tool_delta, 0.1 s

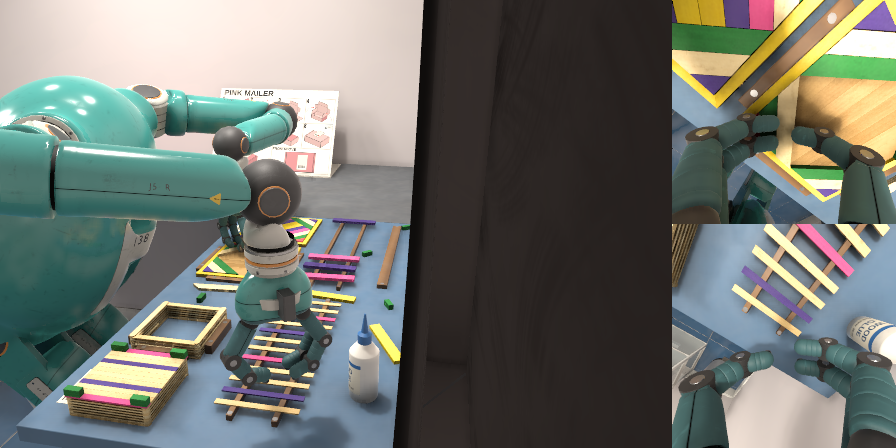R -69 402 555, 1 100 1, 88 -1 48, 20, tips 0 -19 129, 12 18 131, -12 18 131. L -215 462 1101, 0 100 0, 56 0 -83, 12, tips 0 16 130, 12 -13 131, -12 -13 131. Base. Camera 1272, 0 34 94, 100 0 0

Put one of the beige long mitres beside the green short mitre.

R500500500500500500501t500500500i500499500m500500500 L500500500500500500498t500499500i500501500m500501500 B500500500
